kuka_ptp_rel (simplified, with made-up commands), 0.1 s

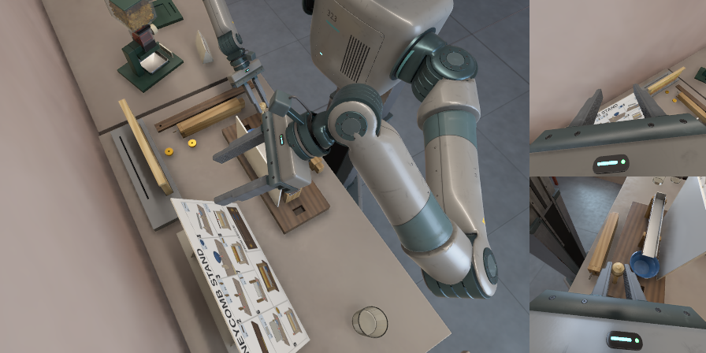R joints 45 82 -110 137 -112 16 -46, 213 -225 132, 0 70 -71, 100 -1 -1, 27. L joints 87 43 -47 122 -104 88 39, 619 135 639, 63 -44 -64, -58 -82 0, 73. Torso joints 925. Base. Camera 728 370 1178, -28 -32 -91, -76 65 1

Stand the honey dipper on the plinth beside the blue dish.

R: PTP_REL {A1 0.11, A2 -0.05, A3 -0.03, A4 -0.07, A5 0.36, A6 0.02, A7 -0.25}
R: GRIP(22.1)
